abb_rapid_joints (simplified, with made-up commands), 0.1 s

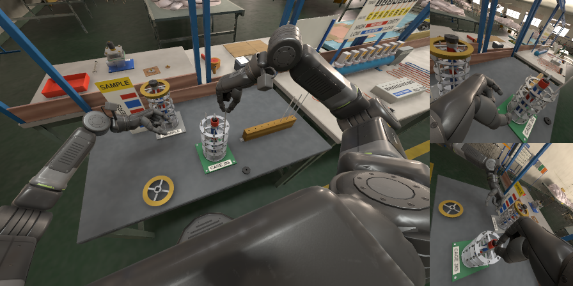R joints 58 60 -37 124 86 -79 5, 396 -195 357, 3 4 -100, 64 77 5, 0, tips 15 38 124, 16 54 126, 6 44 66, -10 41 59, -22 41 54. L joints 51 32 -52 83 101 -52 14, 499 15 242, -41 -71 -58, -87 50 0, 29, tips 15 -16 125, 15 -76 125, 6 -44 74, -10 -40 66, -21 -39 60. Torso joints 344. Base. Head -21 54. Camera 65 -27 685, 53 -21 -82, -36 -93 0
T_ROB_R: MoveAbsJ [58.1,60.2,-37.2,123.7,85.8,-78.6,5.3], v10, fine, tool0;
T_ROB_R: g_MoveTo 0.0;
T_ROB_R: Set_thumb [15.0,38.1,124.5];
T_ROB_R: Set_index [16.3,53.6,125.8];
T_ROB_R: Set_middle [6.4,44.3,66.3];
T_ROB_R: Set_ring [-9.9,41.4,59.2];
T_ROB_R: Set_little [-21.7,41.1,53.5];
T_ROB_L: MoveAbsJ [51.1,31.9,-52.2,83.2,101.2,-52.2,14.0], v10, fine, tool0;
T_ROB_L: g_MoveTo 28.7;
T_ROB_L: Set_thumb [14.9,-16.3,124.6];
T_ROB_L: Set_index [15.3,-76.4,125.1];
T_ROB_L: Set_middle [6.1,-43.7,74.2];
T_ROB_L: Set_ring [-9.6,-40.3,65.8];
T_ROB_L: Set_little [-21.0,-38.9,59.7];
Set_torso [343.8];
Set_base [0.0,0.0,0.0];
Set_head [-21.0,54.4];

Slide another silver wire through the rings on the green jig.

T_ROB_R: MoveAbsJ [51.8,61.8,-38.4,124.9,81.8,-73.2,3.7], v300, fine, tool0;
T_ROB_R: Set_thumb [16.0,45.4,122.3];
T_ROB_R: Set_index [17.3,46.2,123.2];
T_ROB_R: Set_middle [6.3,43.9,66.6];
T_ROB_R: Set_ring [-10.4,41.0,59.7];
T_ROB_R: Set_little [-21.2,41.1,53.4];
T_ROB_L: MoveAbsJ [51.1,31.9,-52.2,83.1,101.2,-52.2,14.0], v10, fine, tool0;
T_ROB_L: Set_thumb [14.9,-16.4,124.6];
T_ROB_L: Set_index [15.2,-76.4,125.1];
T_ROB_L: Set_middle [6.1,-43.7,74.3];
T_ROB_L: Set_ring [-9.7,-40.4,65.1];
T_ROB_L: Set_little [-20.8,-38.8,59.8];
Set_base [-0.1,0.2,0.0];
